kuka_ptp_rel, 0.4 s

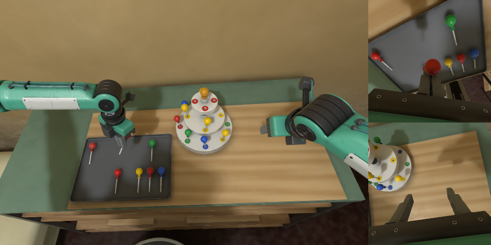R joints 121 57 -119 113 89 -60 36, 612 -277 243, 41 14 -90, 33 -94 0, 70. L joints 97 45 -104 112 102 -87 50, 487 196 133, -22 3 -98, -26 -97 3, 3. Torso joints 609. Base. Camera 246 -153 763, 51 22 -83, 31 -95 -7

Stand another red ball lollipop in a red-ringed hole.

L: PTP_REL {A1 0.23, A2 -3.29, A3 3.66, A4 -3.10, A5 -5.49, A6 3.75, A7 -11.62}
L: GRIP(0.0)
